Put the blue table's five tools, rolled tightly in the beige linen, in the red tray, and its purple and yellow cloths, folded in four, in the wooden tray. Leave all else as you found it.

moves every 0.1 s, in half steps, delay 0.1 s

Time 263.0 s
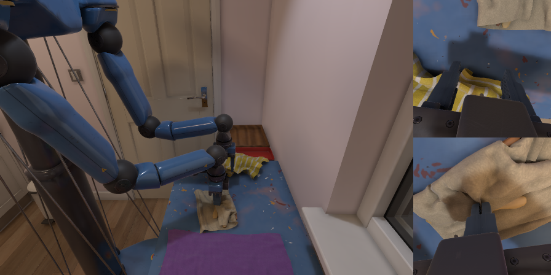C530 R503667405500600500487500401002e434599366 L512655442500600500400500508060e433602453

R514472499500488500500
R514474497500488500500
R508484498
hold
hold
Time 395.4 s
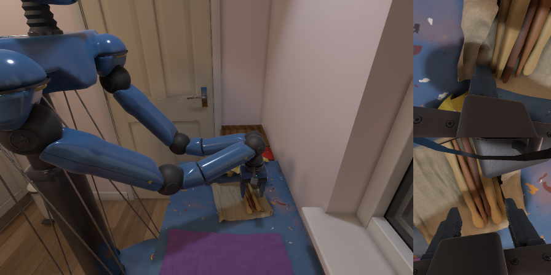C530 R537662408500600500600500509064e465612376 L543673438501600500401501487000e464622449

R500520502
R500528500
R500532500
R500528500
R500524500
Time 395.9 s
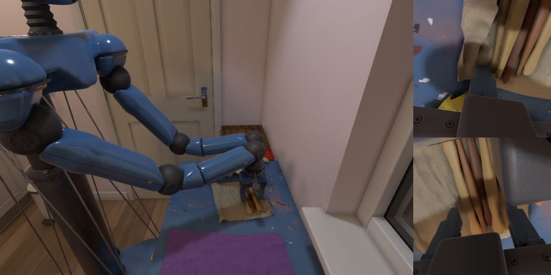C530 R537669409500600500599500512064e465612376 L543673438501600500401501487000e464622449

R502518500
R502514500
hold
hold
hold
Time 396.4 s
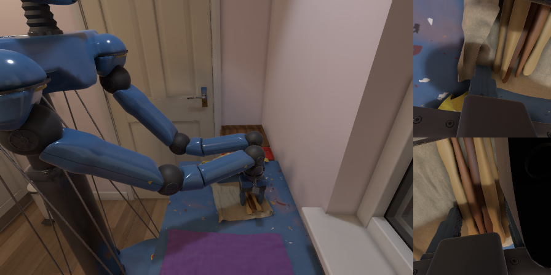C530 R538673409500600500599500512064e465612376 L543673438501600500401501487000e464622449

R500498500500500500497
hold
hold
hold
R500500500500500500497
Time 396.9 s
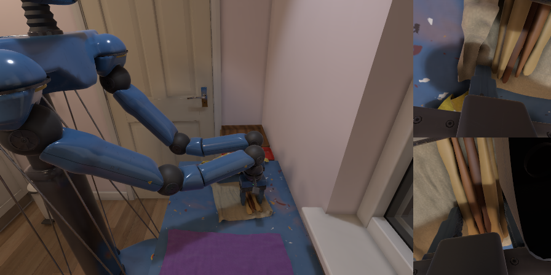C530 R537672409500600500599500512061e465612376 L543673438501600500401501487000e464622449

hold
R500502500500500500497
hold
R502500500500500500497
hold
